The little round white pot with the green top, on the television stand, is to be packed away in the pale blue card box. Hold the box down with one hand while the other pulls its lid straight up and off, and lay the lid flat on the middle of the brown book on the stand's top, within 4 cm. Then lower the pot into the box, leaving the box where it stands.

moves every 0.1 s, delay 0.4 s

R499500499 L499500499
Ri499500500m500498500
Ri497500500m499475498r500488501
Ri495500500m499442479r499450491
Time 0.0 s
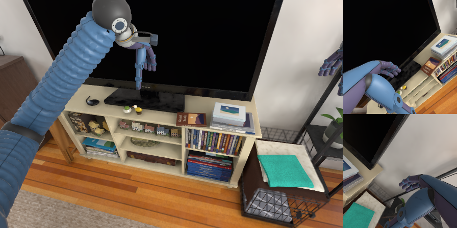C540 R632583386500600500524500597116t515473639i523611642m506611642r489611637e675571256 L470573392500600500476500403116t515527639i523389642m506389642r489388637e372600348

Ri494500500m500434453r500429464
Ri495500500m501457451r502442437
Rm502485465r502475448
hold
Rm500499493r501500493
hold
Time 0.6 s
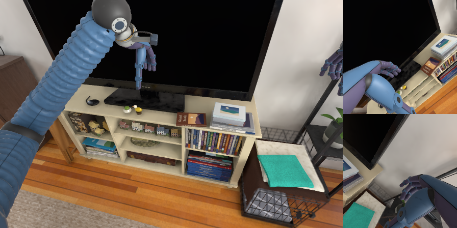C540 R632583386500600500524500597092t515473639i518611642m505550617r489556624e675571256 L470573392500600500475500403116t515527639i523389642m506389642r489388637e372600348

R497504501501500502500m500500499 L506504501e499494502
R494510504502500505500 L516510505500500499500e496485504
R491516507503501508500 L525516509500501498500e496477506
R488520509503501510500 L531519511500501498500e500477508
R486522510503501512500 L537521513500501497500e514490511
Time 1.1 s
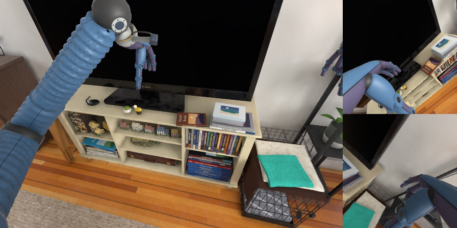C540 R632583386500600500524500597084t515473639i515611642m506534581r491531571e675571256 L470573392500600500475500403116t515527639i523389642m506389642r489388637e372600348

R485524511504501514500 L541524514499501497500
R484528512505501515500 L544527515499501497500
R483529513505501515500 L544526515500501497500
R482528513505501515500 L544525515500501497500
R482528512505501515500 L543526515500501497500
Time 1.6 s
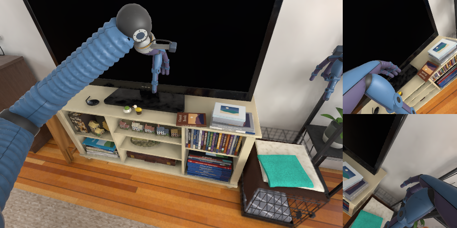C540 R626591390485599504526500597085t515473639i515611642m507534581r492531571e674577256 L485581397502600499474500403116t515527639i523389642m506389642r489388637e373591352

R483529512505502515500 L544526515500501497500e534512508
R483530513505502515500 L544526515500501497500
R482530513505501515500e492523502 L543525515500501497500
R482530513505501515500 L543526515500501497500
R483529513505502515500 L543525516501501496500e540518501
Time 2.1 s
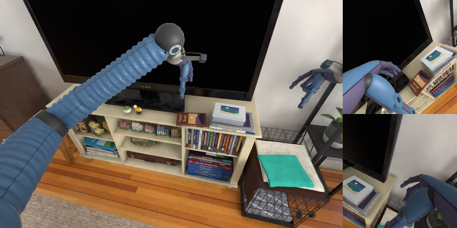C540 R616606398459590513527499596085t515473639i515611642m507534581r492531571e672588255 L509595405506600497472499404116t515527639i523389642m506389642r489388637e392599357

R481530513505502515500 L543525516501501496500e542518500
R481530513505502515500 L543526515500501497500
R482531512505501514500 L543526515500501497500
R483529512505501513500 L541525514
R483528511504501511500 L537526513500500497500
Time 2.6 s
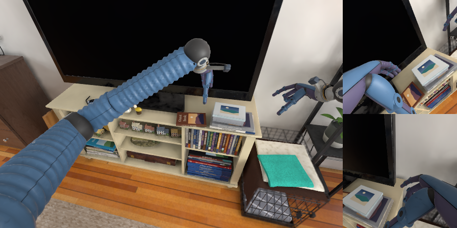C540 R606621406436574521530499595085t515473639i515611642m507534581r492531571e667601255 L533608413511599496470499405116t515527639i523389642m506389642r489388637e411606360

R485527508503501508500 L530525511
R487525505502501505500 L522525508
R490519503 L515522505501500499500e514504498
R493514501 L509518503
R495509500 L505510502
